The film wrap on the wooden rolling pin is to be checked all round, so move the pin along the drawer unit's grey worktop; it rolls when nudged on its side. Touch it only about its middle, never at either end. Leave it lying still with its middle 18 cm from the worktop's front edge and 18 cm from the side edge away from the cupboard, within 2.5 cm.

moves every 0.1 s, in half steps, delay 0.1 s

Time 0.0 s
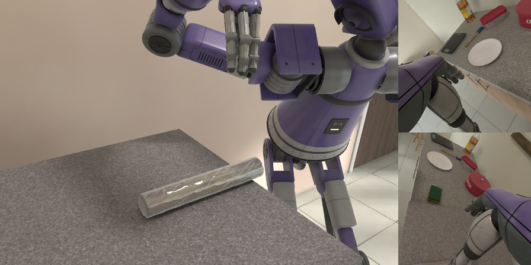C524 R518529388500600500509500400096t515488623i521606624m504606625r487607622e479528457 L611541333500600500491500600096t515512623i521394624m504394625r487393622e670523391

hold
R496508503500496500500t500506501i500494501m500494500r500494500
R492522503500492500500t500511501i500489501m500488500r500488500e489542482
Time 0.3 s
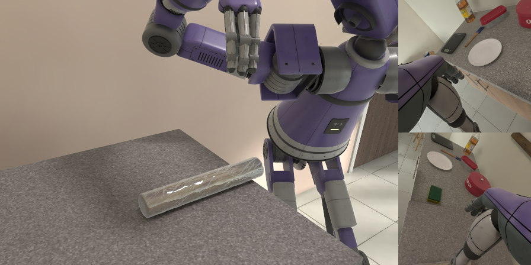C524 R518530388500600500510500400096t515489623i521604625m504605625r487606622e478530456 L611541333500600500491500600096t515512623i521394624m504394625r487393622e670523391

R489532504500490500500t500511501i500488501m500488500r500488500e489552482
R491534504500488500500t500512500i500489500m500488500r500488500e492542501
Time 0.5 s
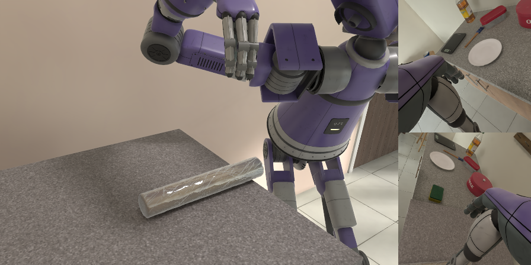C524 R516533388500600500513500401083t515498624i521595626m504596625r488596622e477536454 L611541333500600500491500600096t515512623i521394624m504394625r487393622e670523391

R491536504500488502500t500505501i500498500m500499500r500494500e498520531
R489536506500488502500t500515501i500493501m500496500r500495500e504500552
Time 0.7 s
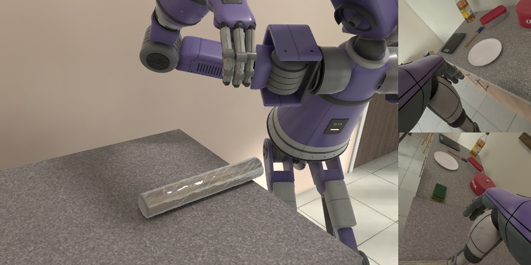C524 R515537389500600500518500402073t515503625i521590626m504591625r488591622e477538457 L611542333500600500491500600096t515512623i521394624m504394625r487393622e670523391

R489536506500488500500t500503500i500497500m500497500e507494560
R487552506500486498500t500510500i500494500e510500565
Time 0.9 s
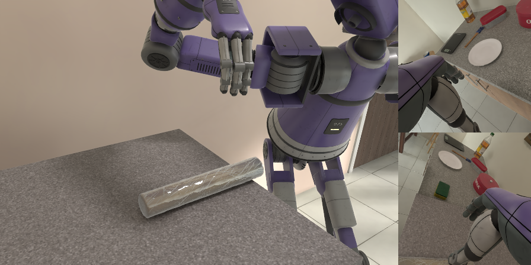C524 R514541389500600500523500403064t515510625i521588626m504591625r488589622e477538463 L611541333500600500491500600096t515512623i521394624m504394625r487393622e670523391

R481580508500480500500t500495499i500503499m500499500
R477600510500476500500t500496500i500501500m500499500
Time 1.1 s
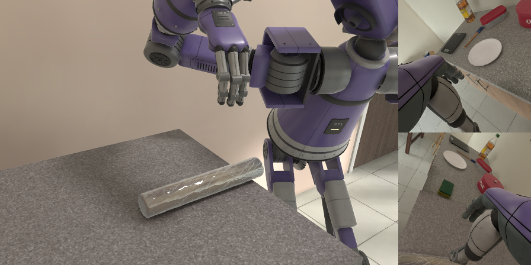C524 R512549390500600500530500405062t515511625i521586626m504589625r488589622e479539471 L611541333500600500491500600096t515512623i521394624m504394625r487393622e670523391

R477608510500474500500
R479606510500474500500t500498500
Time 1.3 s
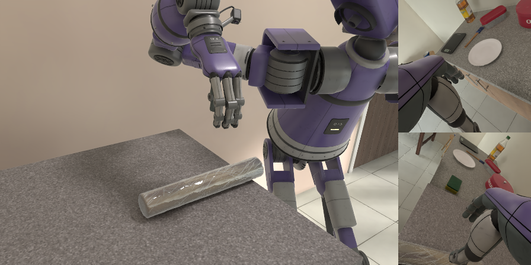C524 R510561391500600500539500408067t515506625i521588626m504589625r488589622e480540478 L611541333500600500491500600096t515512623i521394624m504394625r487393622e670523391

R481602508500476500500
R485590507500478500500
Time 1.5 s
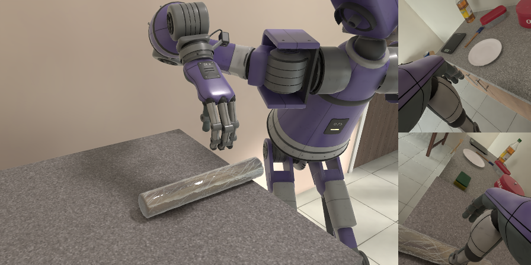C524 R508572392500600500547500412067t515506625i521588626m504588625r488589622e482542483 L611541333500600500491500600096t515512623i521394624m504394625r487393622e670523391

R489564506500484500500
R494536503500492500500e500512502
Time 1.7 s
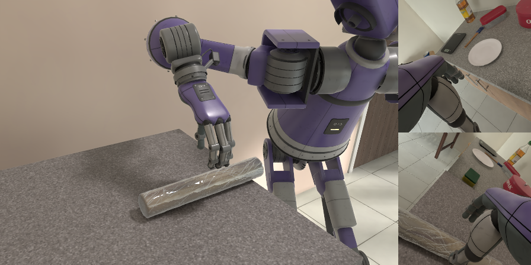C524 R507578393500600500552499415067t515506625i521588626m504588625r488589622e482542483 L611541333500600500491500600096t515512623i521394624m504394625r487393622e670523391

hold
R500502500
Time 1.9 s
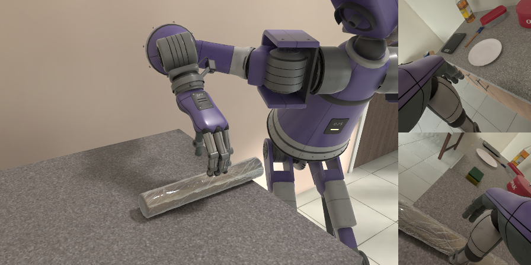C524 R506581393500600500554499416067t515506625i521588626m504588625r488589622e482544484 L611541333500600500491500600096t515512623i521394624m504394625r487393622e670523391

hold
hold
R498508500
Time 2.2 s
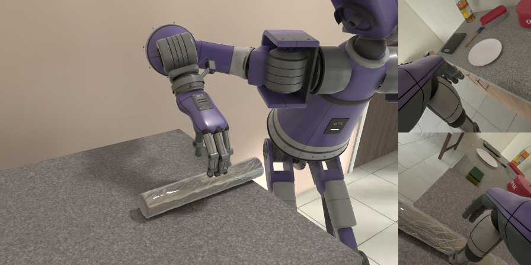C524 R506581393500600500554499416067t515506625i521588626m504588625r488589622e482544484 L611541333500600500491500600096t515512623i521394624m504394625r487393622e670523391

R498516500500498500500t500501500i500499500m500498500r500498500
R498530500t500502500m500499500
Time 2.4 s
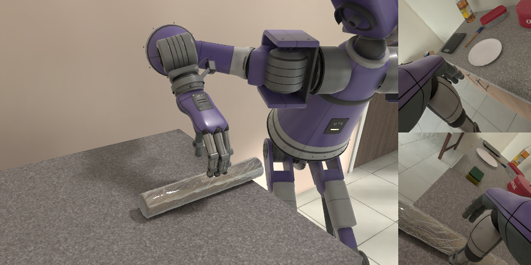C524 R506582393500600500554500416067t515506625i521588626m504588625r488589622e482544484 L611541333500600500491500600096t515512623i521394624m504394625r487393622e670523391

R496540501t500508500i500497500m500497500r500496500
R496544503t500503500m500497500
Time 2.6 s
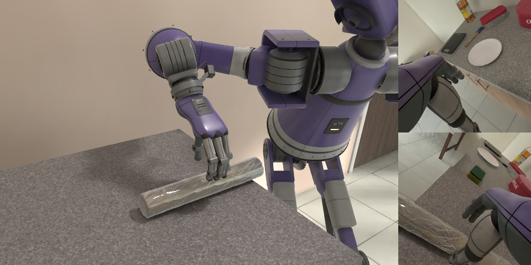C524 R506586393500600500554499416065t515507625i521587626m504587625r488587622e482544485 L611541333500600500491500600096t515512623i521394624m504394625r487393622e670523391

R496542503t500504500i500494500m500494500r500495500
R498532500t500507500i500490500m500490500r500491500
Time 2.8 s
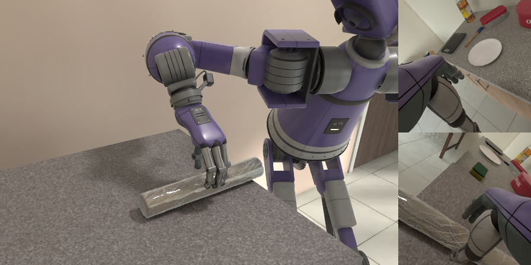C524 R506589393500600500554499416060t515511625i521585626m504586625r488585622e483544485 L611541333500600500491500600096t515512623i521394624m504394625r487393622e670523391

R500520500t500510500i500489500m500488500r500488500
Rt500510500i500490500m500493500r500490500
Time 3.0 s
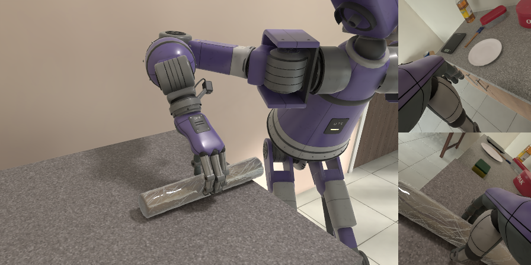C524 R505593393500600500554499416050t515514625i521579626m504579625r488579622e483544485 L611541333500600500491500600096t515512623i521394624m504394625r487393622e670523391

Rt500502499i500497499m500499499r500495500
Rt501509498i500496499m500499499r500499500
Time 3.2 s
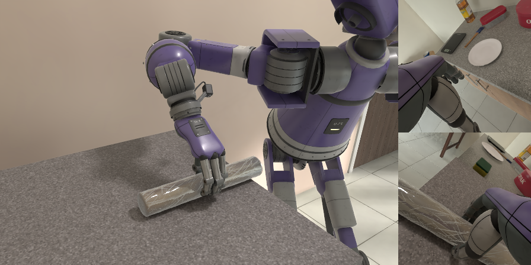C524 R505594393500600500554499416043t515517625i521575626m504575626r488575622e483544485 L611541333500600500491500600096t515512623i521394624m504394625r487393622e670523391

Rt501517496i500492498m500496499r500498499
R500500500500498500500t501520496i500490498m500495499r500497499
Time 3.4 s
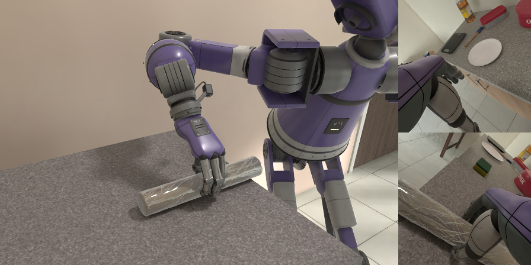C524 R505594393500600500555500416043t515517624i521575625m504575625r487574622e483544485 L611541333500600500491500600096t515512623i521394624m504394625r487393622e670523391

R500500498500494500500t501520496i500488498m500493499
R500500498500486500500t501520496
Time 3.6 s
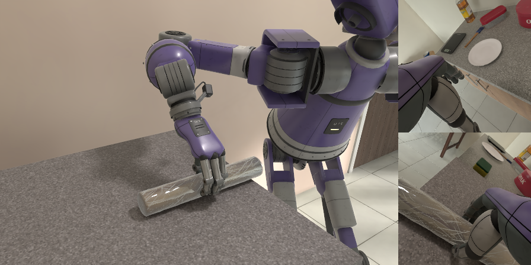C524 R505594393500600500556500417041t516518624i521574625m504575625r487574622e482544485 L611541333500600500491500600096t515512623i521394624m504394625r487393622e670523391

R500500500500472500500t500520496
R500500500500460500500
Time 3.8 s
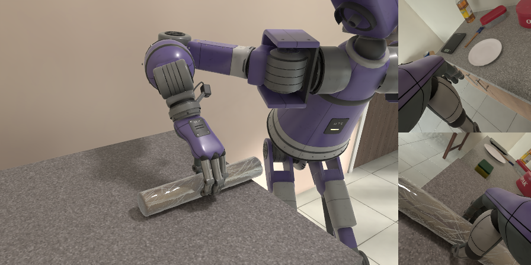C524 R505594393500600500561500421041t517518624i521574625m504574625r487573621e482545483 L611541333500600500491500600096t515512623i521394624m504394625r487393622e670523391

R500500500500456500500
R500500500500456500500t495520496i500486498r500498500e487516464
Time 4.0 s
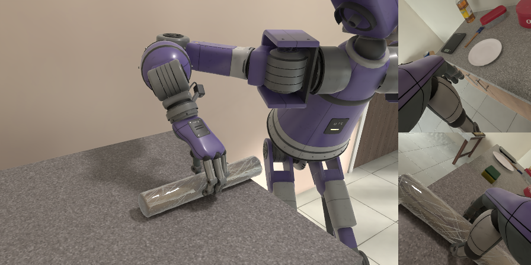C524 R505594393500600500573499431040t519518624i521575626m504573625r487572621e480546480 L611541333500600500491500600096t515512623i521394624m504394625r487393622e670523391

R500500500500466500500
R500500500500478500500
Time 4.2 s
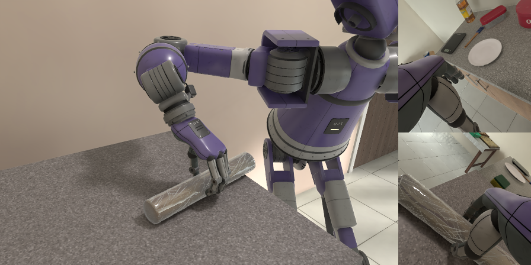C524 R505594393500600500580499440040t518518624i521575626m504573625r487572621e480547478 L611542333500600500491500600096t515512623i521394624m504394625r487393622e670523391

hold
Rt495520495i500487497
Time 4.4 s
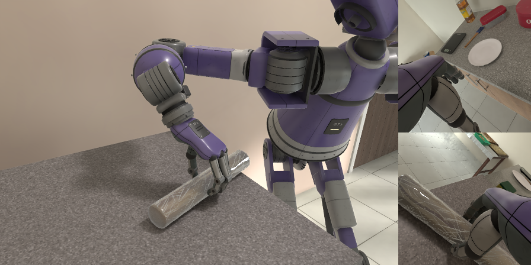C524 R505594393501600499586499448041t518518624i521574626m504573625r487572621e479548476 L611541333500600500491500600096t515512623i521394624m504394625r487393622e670523391

hold
hold
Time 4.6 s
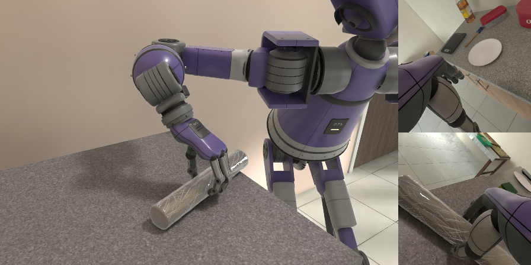C524 R505594393501600499586499448041t517518624i521574626m504573625r487572622e479548476 L611541333500600500491500600096t515512623i521394624m504394625r487393622e670523391

R500500500500488502500
R500500500500478502500t497515497i500491498m500496499
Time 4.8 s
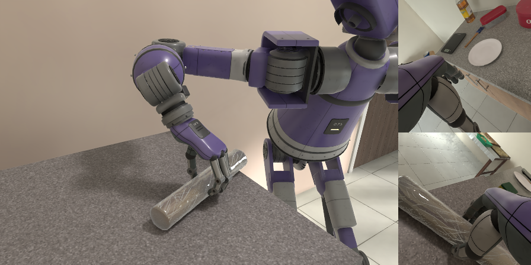C524 R505594393500600499586499449041t516518624i521574626m504573625r487572622e479548475 L611541333500600500491500600096t515512623i521394624m504394625r487393622e670523391

R500500502502484500500t499505500i500497500m500499500r500499500
R496500503t500499500i501500500m500501500r500501500
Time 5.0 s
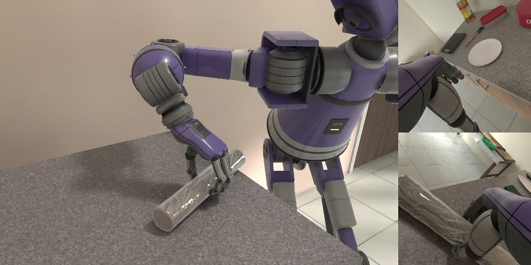C524 R505594393500600500590500456041t516518624i521575626m504573625r487572621e478548474 L611541333500600500491500600096t515512623i521394624m504394625r487393622e670523391

R493500505500498500500t500499500i500501500r500502500
R487500508t500498500i500501500m500502500r500503500
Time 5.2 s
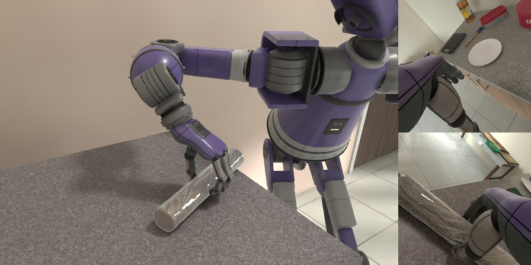C524 R505594394500600500590500457043t517516625i521576626m504574625r487573622e478548474 L611541333500600500491500600096t515512623i521394624m504394625r487393622e670523391

R476502515t500498500i500502500m500503500r500503500
R466504523t500495500i500506500m500506500r500507500
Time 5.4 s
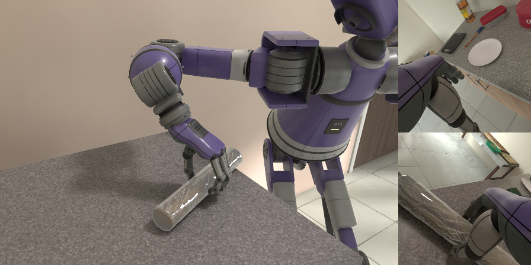C524 R504594394500600500590500457045t516516624i521577626m504575625r487574622e479548474 L611541333500600500491500600096t515512623i521394624m504394625r487393622e670523391

R453504531t499496500i500507500m500506500r500508500
R446502536i500504500
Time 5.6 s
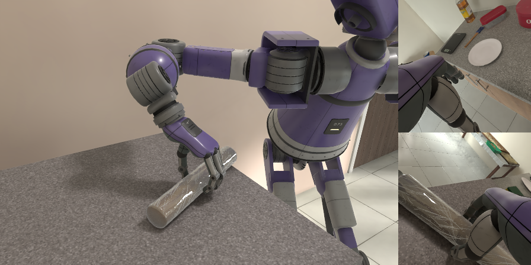C524 R499595397500600500590500457051t516513625i521580626m504579625r487578622e480548478 L611541333500600500491500600096t515512623i521394624m504394625r487393622e670523391

R436500540
R433500543e508508523
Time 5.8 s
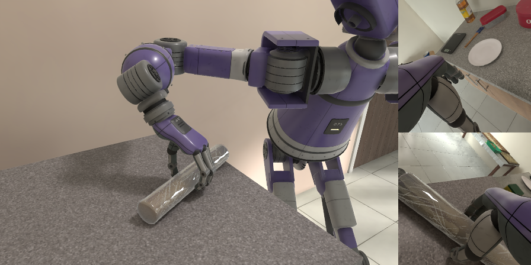C524 R495595400500600500590500457056t516512625i521583626m504582625r487582622e480548480 L611541333500600500491500600096t515512623i521394624m504394625r487393622e670523391

R435500543
R440502539
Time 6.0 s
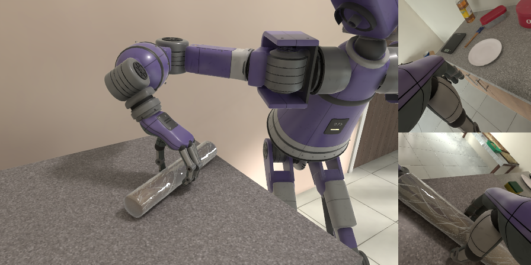C524 R487595405500600500590500457056t516511625i521583626m504582625r487583622e481548482 L611541333500600500491500600096t515512623i521394624m504394625r487393622e670523391

R449502534
R460500526
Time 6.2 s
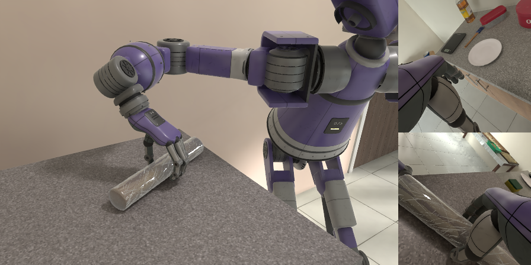C524 R481595409500600500590500457056t516511625i521583626m504582625r487583622e482549484 L611541333500600500491500600096t515512623i521394624m504394625r487393622e670523391

R474498515
R483500509
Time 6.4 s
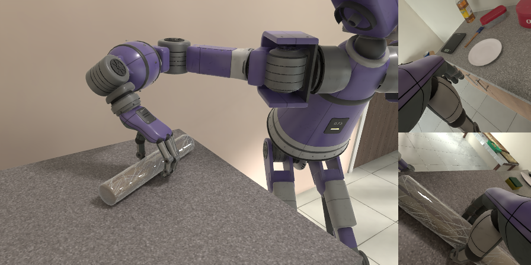C524 R475595413500600500590500457056t515511625i521583626m504582625r487583622e482549485 L611542333500600500491500600096t515512623i521394624m504394625r487393622e670523391

R492500503
R498500502
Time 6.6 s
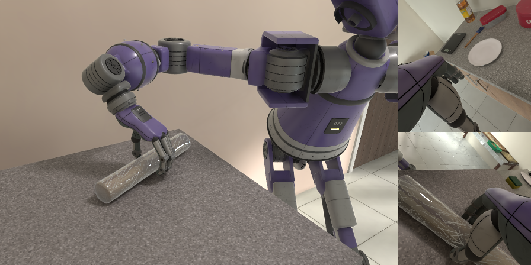C524 R474595413500600500590500457056t515511625i521583626m504582625r487583622e482549485 L611541333500600500491500600096t515512623i521394624m504394625r487393622e670523391

hold
R500500500
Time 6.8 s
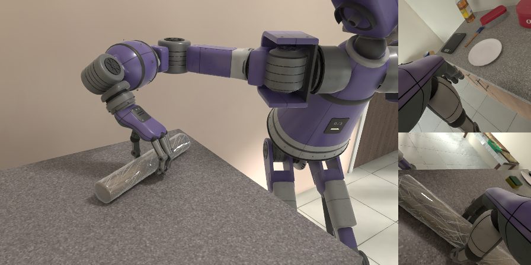C524 R474595414500600500590500457056t515511625i521583626m504582625r487583622e482548485 L611541333500600500491500600096t515512623i521394624m504394625r487393622e670523391

Rt500498500i500502500m500503500r500503500
R498496500t500492500i500508500m500509500r500508500
R496492503t500487500i500513500m500514500r500513500
